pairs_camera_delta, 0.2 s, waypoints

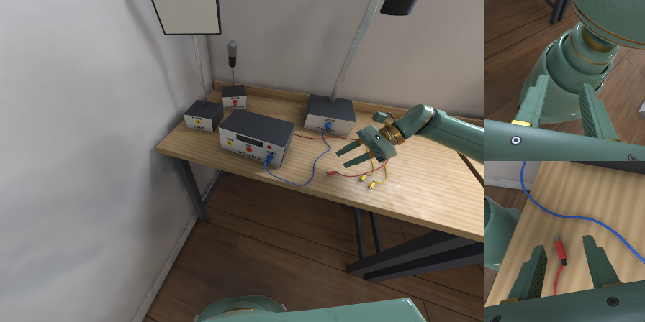R 347 -8 556, -72 50 48, -9 -76 65, 42. L -322 381 259, 80 28 53, 28 62 -74, 36. Base. Head -5 48. Camera 478, 0 -67 -74

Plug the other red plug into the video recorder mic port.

R: position x=+3 y=+11 z=+8 rotation rx=-1.0 ry=-1.9 rz=-3.6 | L: position x=+0 y=+0 z=+0 | base forward=+0 left=+0 turn_left=+0.0
